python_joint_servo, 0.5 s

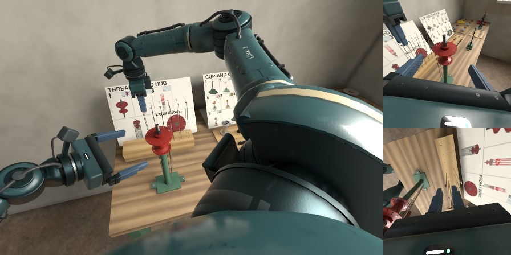R joints 109 54 -120 77 104 -78 -31, 526 -390 286, 0 -1 -100, 77 -64 1, 22. L joints 79 12 -98 93 -44 20 -75, 373 -209 314, -17 -92 -34, -94 25 -21, 110. Torso joints 485. Base. Head -55 43. Camera 76 -68 658, 42 -60 -68, -82 -57 0
right.servo_j([1.894, 0.934, -2.101, 1.351, 1.811, -1.356, -0.533])
right.gripper.move(0.022)
left.servo_j([1.377, 0.207, -1.708, 1.619, -0.773, 0.354, -1.303])
left.gripper.move(0.110)
torso.move(0.485)
base.move(0.000, 0.000, 0.000)
head.move(-0.965, 0.750)

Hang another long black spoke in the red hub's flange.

right.servo_j([1.880, 0.933, -2.101, 1.350, 1.806, -1.343, -0.531])
head.move(-0.964, 0.750)
